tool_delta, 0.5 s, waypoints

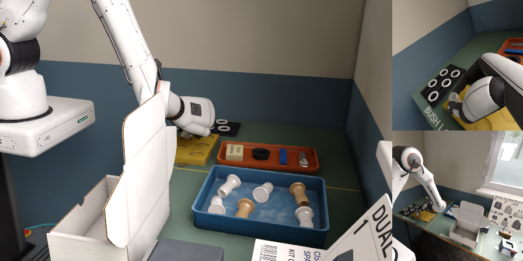R -24 396 1100, -22 58 78, 97 7 22, 8, tips 22 45 176, 23 85 178, 9 64 89, -14 61 79, -31 59 73. Base. Camera 478, 0 36 93, 100 0 0

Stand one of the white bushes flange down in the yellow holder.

R496496501502498503492t501511497i501490496m500500500r500500500l501500501 B500500500
